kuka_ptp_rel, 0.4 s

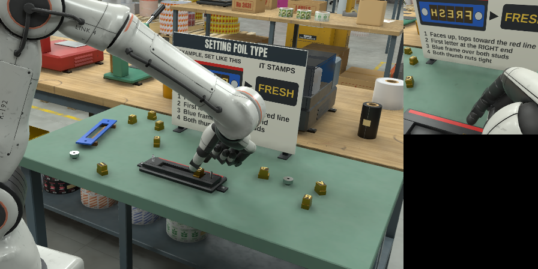R joints 55 10 114 38 73 -86, 488 -252 62, 12 53 -84, 98 -18 3, 23, tips 21 36 176, 21 98 178, 9 62 101, -14 58 91, -31 56 82. Torso joints 413. Base. Camera -505 -596 553, 88 31 -37, 35 -94 4

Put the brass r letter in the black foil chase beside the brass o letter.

PTP_REL {A1 -0.65, A2 -8.87, A3 4.81, A4 4.97, A5 -11.10, A6 -3.29}
GRIP(22.0)
SET_middle({middle_x 0.2, middle_y -0.7, middle_z 3.4})
SET_ring({ring_x 0.1, ring_y -1.0, ring_z 1.3})
SET_little({little_x -0.4, little_y -0.3, little_z 2.4})
